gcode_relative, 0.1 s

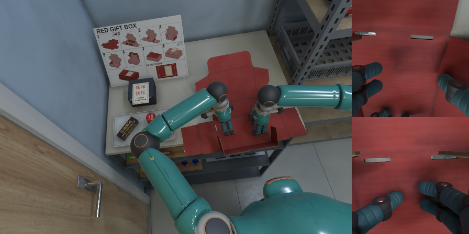R 449 -15 18, -1 0 -100, -100 -7 0, 18, tips 0 -17 144, 12 17 145, -12 18 145. L 466 106 44, -5 -19 -98, 100 6 -6, 65, tips 0 41 146, 12 -41 147, -12 -41 147. Base. Camera 42 249 929, 48 7 -87, -8 -99 -12

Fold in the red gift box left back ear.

T1 G91 G1 X0.0 Y0.0 Z0.0 A0.0 B0.0 C0.0 S24.9
T2 G91 G1 X1.6 Y-1.8 Z2.4 A0.4 B-1.0 C-0.1 S65.4
